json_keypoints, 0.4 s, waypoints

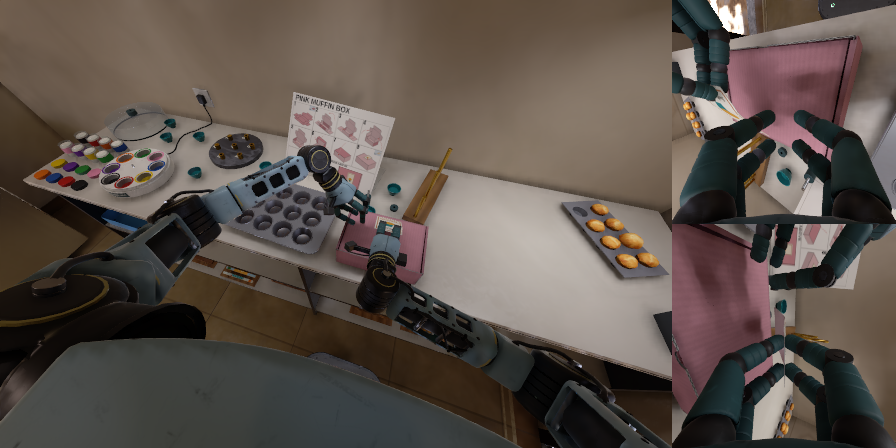R 481 -7 181, 91 0 -42, 42 0 91, 0, tips 18 -6 130, 19 7 130, -19 7 131, -19 -5 131. L 530 85 154, 1 -58 -81, 0 82 -58, 18, tips 19 18 132, 19 -17 131, -19 -17 131, -19 17 131. Base. Head 18 55. Camera 122 23 693, 54 18 -82, 31 -95 0
{"right": {"points": [372.7, -6.9, 231.7, 477.3, -7.1, 172.0, 485.7, -7.1, 190.1], "thumb": [18.3, -5.6, 130.2], "index": [18.6, 7.1, 130.0], "middle": [-18.6, 6.7, 131.5], "ring": [-18.6, -5.4, 131.2]}, "left": {"points": [528.9, 155.0, 251.5, 530.0, 101.0, 142.6, 529.8, 69.9, 164.8], "thumb": [18.7, 17.6, 131.5], "index": [18.6, -16.7, 131.2], "middle": [-18.6, -16.9, 131.1], "ring": [-18.6, 17.1, 131.0]}, "base": [0.0, 0.0, 0.000], "head": [0.315, 0.959]}

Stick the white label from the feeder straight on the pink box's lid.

{"right": {"points": [379.3, -8.3, 229.7, 483.8, -8.4, 169.9, 492.2, -8.3, 188.0], "thumb": [18.3, -2.3, 128.8], "index": [18.6, 0.3, 126.5], "middle": [-18.6, -3.2, 126.7], "ring": [-18.6, 2.6, 127.7]}, "left": {"points": [547.1, 144.1, 247.5, 549.3, 87.6, 139.8, 549.3, 56.6, 163.1], "index": [18.6, -17.1, 131.3], "middle": [-18.6, -17.2, 131.7], "ring": [-18.6, 17.2, 131.0]}}
